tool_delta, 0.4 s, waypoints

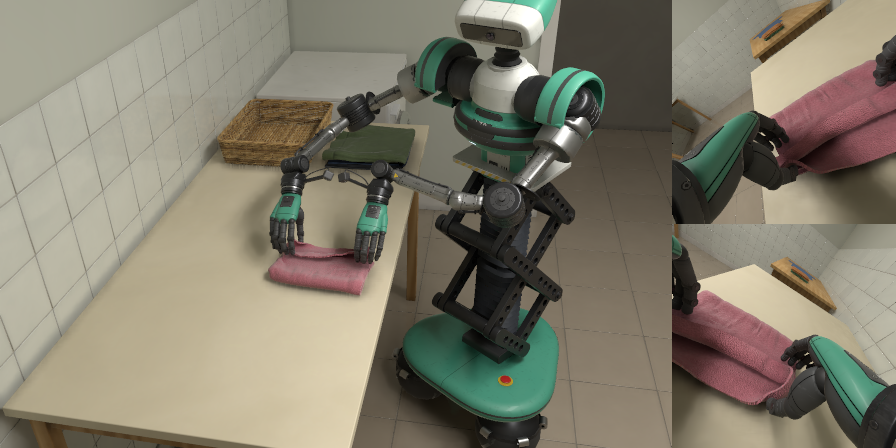R -150 1005 1564, 7 97 -22, -30 -19 -94, 63, tips 15 8 124, 21 85 126, 4 86 125, -13 86 121, -28 88 109. L 29 1003 1509, -13 99 -7, 22 10 97, 38, tips 15 -21 124, 21 -73 125, 4 -73 125, -13 -74 122, -28 -75 109. Base. Camera 1046, -2 52 86, 100 4 0

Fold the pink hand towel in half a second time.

R501501505516500500501t500500500i500500500m500500500r500500500l500500500 L501498504477501500500t500500500i500500500m500500500r500499500l500500500 B500500500
